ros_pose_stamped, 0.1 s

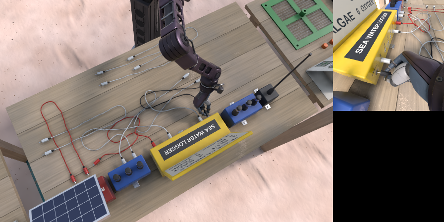R 437 -444 44, 63 -15 -76, -54 -79 -29, 1, tips 8 30 103, 13 49 105, 6 38 53, -8 36 47, -18 35 43. Base. Camera 417 -901 1231, -11 30 -95, 86 50 6
pose: {position: {x: 0.4372, y: -0.4440, z: 0.0444}, orientation: {x: -0.883, y: 0.318, z: -0.343, w: 0.038}}
gripper: {position: 0.0009}
thumb: {thumb_x: 0.0080, thumb_y: 0.0298, thumb_z: 0.1029}
index: {index_x: 0.0134, index_y: 0.0488, index_z: 0.1054}
middle: {middle_x: 0.0056, middle_y: 0.0378, middle_z: 0.0530}
ring: {ring_x: -0.0081, ring_y: 0.0362, ring_z: 0.0468}
little: {little_x: -0.0183, little_y: 0.0352, little_z: 0.0430}
base: {forward: 0.0000, left: 0.0000, turn_left: 0.000}

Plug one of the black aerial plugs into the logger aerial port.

pose: {position: {x: 0.4502, y: -0.4460, z: 0.0453}, orientation: {x: -0.895, y: 0.295, z: -0.333, w: -0.034}}
gripper: {position: 0.0000}
thumb: {thumb_x: 0.0179, thumb_y: 0.0628, thumb_z: 0.0839}
index: {index_x: 0.0214, index_y: 0.0129, index_z: 0.0812}
middle: {middle_x: 0.0056, middle_y: 0.0378, middle_z: 0.0531}
ring: {ring_x: -0.0082, ring_y: 0.0363, ring_z: 0.0465}
little: {little_x: -0.0178, little_y: 0.0345, little_z: 0.0428}
base: {forward: 0.0003, left: -0.0001, turn_left: 0.000}
